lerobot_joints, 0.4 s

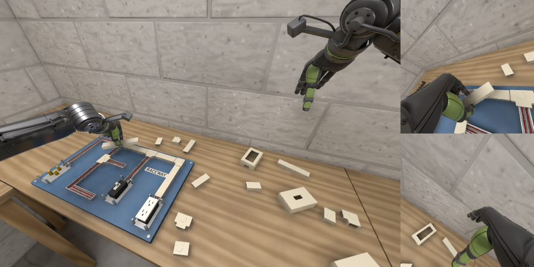R joints 115 39 -82 84 -103 94 -126, 563 -211 312, 0 0 -100, 98 -19 0, 96, tips 15 -12 123, 21 106 124, 4 106 125, -13 107 122, -28 104 102. L joints 105 72 -106 103 59 -64 64, 535 415 89, 7 0 -100, -91 -40 -7, 11, tips 15 -29 124, 16 -65 125, 7 -45 63, -10 -43 56, -22 -41 51. Torso joints 368. Base. Camera 109 15 491, 79 13 -60, 16 -99 0
{"right_j1.pos": 115.3, "right_j2.pos": 38.6, "right_j3.pos": -82.4, "right_j4.pos": 84.4, "right_j5.pos": -103.5, "right_j6.pos": 94.0, "right_j7.pos": -126.1, "right_grip.pos": 100, "right_thumb_x.pos": 14.9, "right_thumb_y.pos": -12.0, "right_thumb_z.pos": 123.1, "right_index_x.pos": 21.1, "right_index_y.pos": 105.7, "right_index_z.pos": 124.2, "right_middle_x.pos": 3.9, "right_middle_y.pos": 106.3, "right_middle_z.pos": 125.3, "right_ring_x.pos": -12.5, "right_ring_y.pos": 106.7, "right_ring_z.pos": 121.6, "right_little_x.pos": -28.2, "right_little_y.pos": 104.4, "right_little_z.pos": 102.2, "left_j1.pos": 105.1, "left_j2.pos": 71.9, "left_j3.pos": -106.3, "left_j4.pos": 102.8, "left_j5.pos": 58.8, "left_j6.pos": -63.8, "left_j7.pos": 63.6, "left_grip.pos": 12, "left_thumb_x.pos": 15.1, "left_thumb_y.pos": -28.8, "left_thumb_z.pos": 123.9, "left_index_x.pos": 15.6, "left_index_y.pos": -64.9, "left_index_z.pos": 124.9, "left_middle_x.pos": 6.7, "left_middle_y.pos": -45.0, "left_middle_z.pos": 62.5, "left_ring_x.pos": -9.9, "left_ring_y.pos": -43.2, "left_ring_z.pos": 55.8, "left_little_x.pos": -21.7, "left_little_y.pos": -41.3, "left_little_z.pos": 51.1, "t1.pos": 367.7, "forward.pos": 0.0, "left.pos": 0.0, "turn_left.pos": 0.0}

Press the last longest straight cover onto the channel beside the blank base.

{"right_j1.pos": 115.2, "right_j2.pos": 38.7, "right_j3.pos": -82.4, "right_j4.pos": 84.5, "right_j5.pos": -103.5, "right_j6.pos": 93.9, "right_j7.pos": -126.0, "right_grip.pos": 100, "right_thumb_x.pos": 14.9, "right_thumb_y.pos": -12.0, "right_thumb_z.pos": 123.1, "right_index_x.pos": 21.1, "right_index_y.pos": 105.6, "right_index_z.pos": 124.3, "right_middle_x.pos": 3.9, "right_middle_y.pos": 106.3, "right_middle_z.pos": 125.3, "right_ring_x.pos": -12.6, "right_ring_y.pos": 106.7, "right_ring_z.pos": 121.6, "right_little_x.pos": -28.2, "right_little_y.pos": 104.3, "right_little_z.pos": 102.2, "left_j1.pos": 104.3, "left_j2.pos": 71.2, "left_j3.pos": -106.6, "left_j4.pos": 90.3, "left_j5.pos": 54.4, "left_j6.pos": -77.4, "left_j7.pos": 82.0, "left_grip.pos": 0, "left_thumb_x.pos": 16.2, "left_thumb_y.pos": -39.5, "left_thumb_z.pos": 121.1, "left_index_x.pos": 17.1, "left_index_y.pos": -54.5, "left_index_z.pos": 122.2, "left_middle_x.pos": 6.7, "left_middle_y.pos": -45.0, "left_middle_z.pos": 62.4, "left_ring_x.pos": -10.0, "left_ring_y.pos": -42.6, "left_ring_z.pos": 56.0, "left_little_x.pos": -21.1, "left_little_y.pos": -40.9, "left_little_z.pos": 51.5, "t1.pos": 369.2, "forward.pos": -0.1, "left.pos": 0.1, "turn_left.pos": 0.0}
